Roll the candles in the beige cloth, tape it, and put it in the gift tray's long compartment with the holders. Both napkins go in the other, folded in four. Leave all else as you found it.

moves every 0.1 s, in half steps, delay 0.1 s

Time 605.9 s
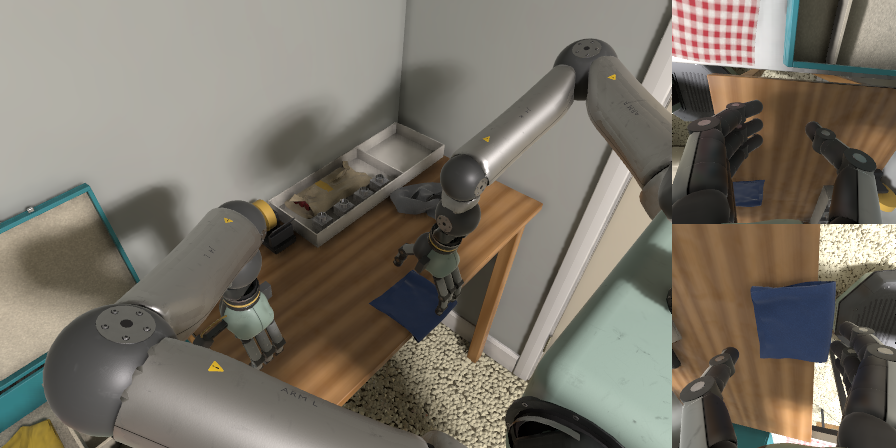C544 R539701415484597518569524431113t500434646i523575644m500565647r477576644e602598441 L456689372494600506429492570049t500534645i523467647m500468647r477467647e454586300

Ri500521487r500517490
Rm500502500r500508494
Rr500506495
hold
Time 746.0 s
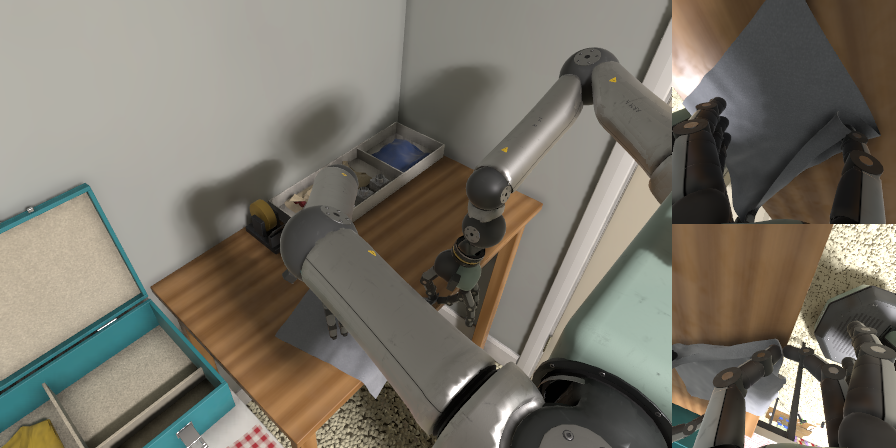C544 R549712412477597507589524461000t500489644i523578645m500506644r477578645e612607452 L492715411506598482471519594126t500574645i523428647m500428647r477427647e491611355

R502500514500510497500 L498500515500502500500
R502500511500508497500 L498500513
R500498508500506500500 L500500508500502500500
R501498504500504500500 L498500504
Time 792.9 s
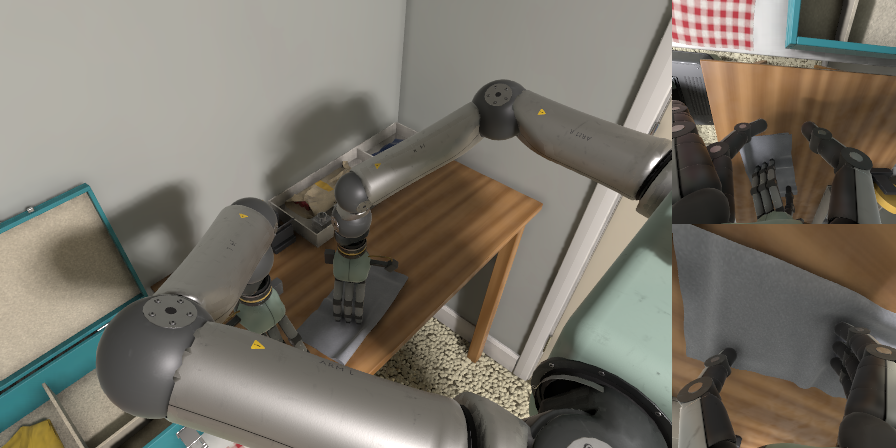C544 R503718420500600500486500401112t500434645i523564646m500564646r477564646e567609430 L460693377496600505429493571039t500530645i523398630m500473646r477397629e461590305

R514498506500474500500
R514498506500474500500
R514498506500474500500
R514498506500474500500
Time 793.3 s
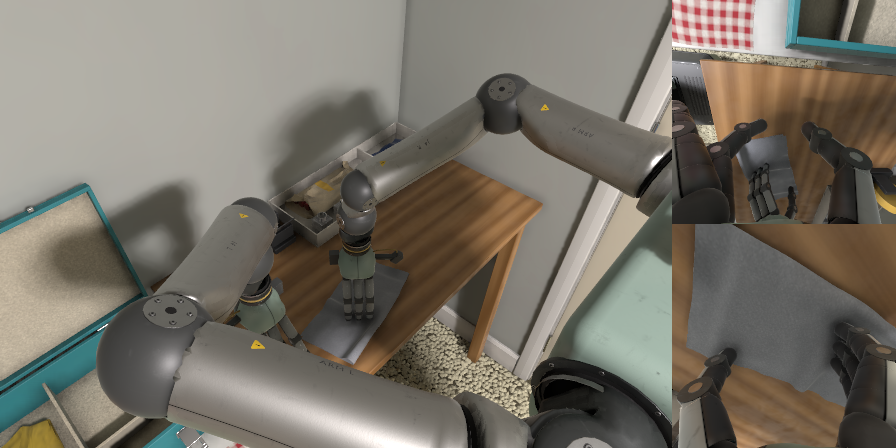C544 R505718422500600500503500400112t500434645i523564646m500564646r477564646e569607431 L460693377496600505429493571039t500530645i523398630m500473646r477397629e461590305

R514498506501476501500
R514500506501476501500
R512500505500476500500
R512498505500476500500i500500501
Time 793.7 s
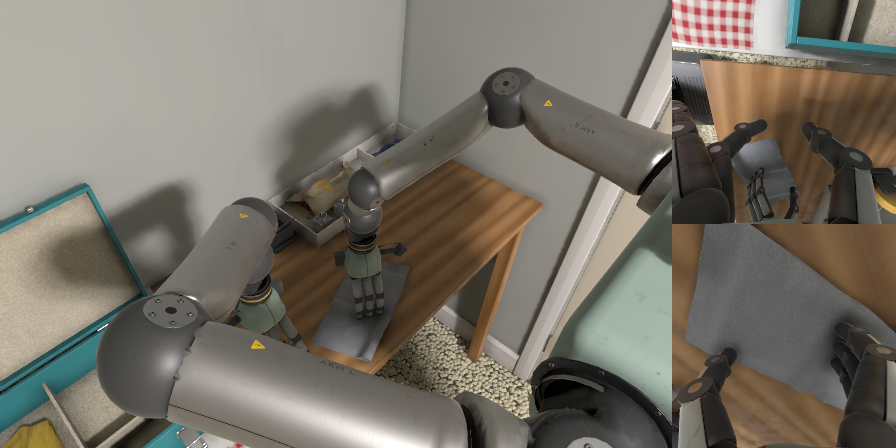C544 R508718423500600501525501403112t500434645i523564646m500564646r477564646e570605433 L460693377496600505429493571039t500530645i523398630m500473646r477397629e461590305

R512498505500476500500r500500501
R512498505500476500500
R514498504500476500500e510504508
R514500504500476500500e511506509
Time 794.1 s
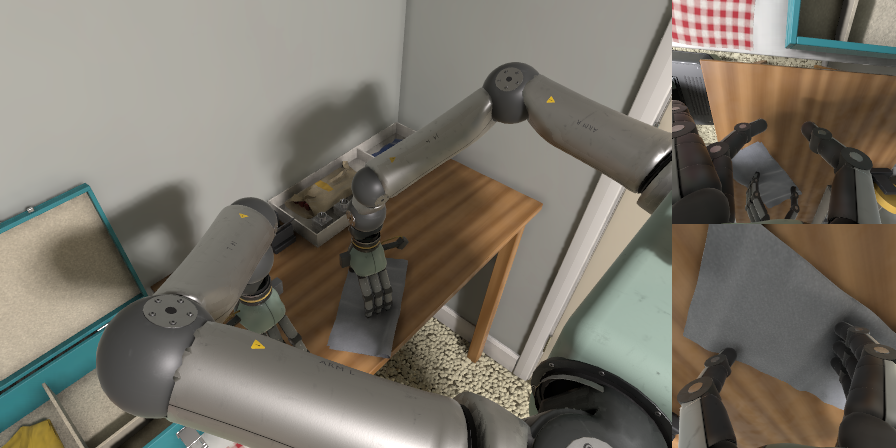C544 R510717425500600501542501409112t500434645i523564647m500564646r477565647e572603433 L460693377496600505429493571039t500530645i523398630m500473646r477397629e461590305

R514500501500476500500
R515500502500476500500
R514500501500476500500e505506506
R513500502500476500500r500499500e508512509
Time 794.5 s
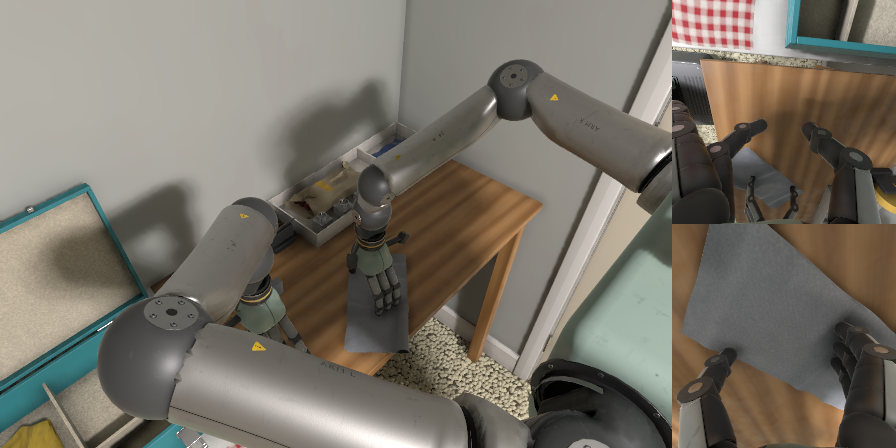C544 R512718425500600500558501418112t500434645i523564647m500564646r477565647e574603435 L460693377496600505429493571039t500530645i523398630m500473646r477397629e461590305

R513500502500478500500e510506508
R513498502500482500500e507502505
R511498501501484501500
R508500500501486501500
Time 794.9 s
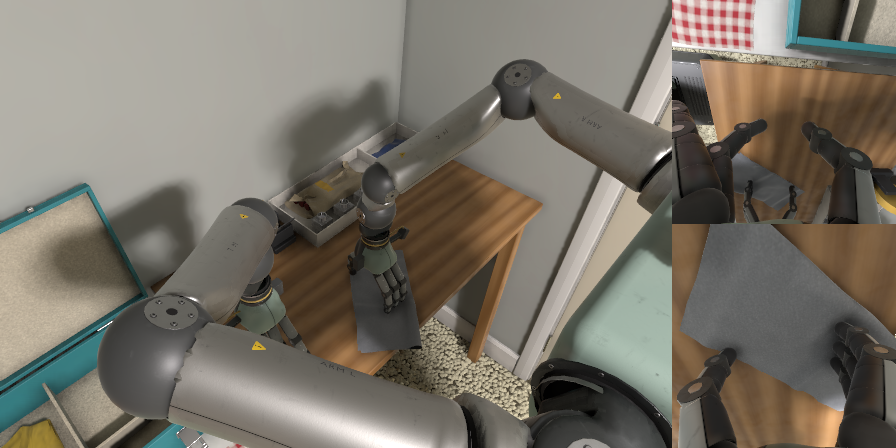C544 R514717426500600500570500428112t500434644i523564647m500564646r477564647e576604437 L460693377496600505429493571039t500530645i523398630m500473646r477397629e461590305

R507500499500490500500
R506500500500494500500
Rr500501500
hold
